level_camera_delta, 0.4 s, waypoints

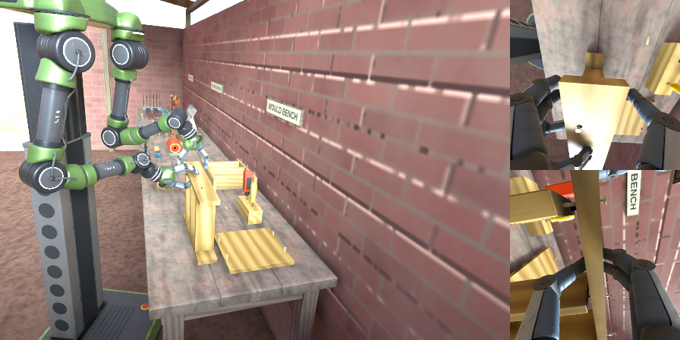R -217 477 1299, 94 -2 34, 0 -100 -6, 11, tips 0 -14 144, 12 14 146, -12 14 146. L -247 480 1415, 1 100 0, 94 0 33, 94, tips 0 56 145, 12 -55 146, -12 -56 146. Base. Camera 745, 3 31 95, 100 -8 0

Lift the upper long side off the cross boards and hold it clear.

R499499500500500500489t500529483i500475487m500476488 L507442486501500501501t500500500i500500499m500500500 B500500500
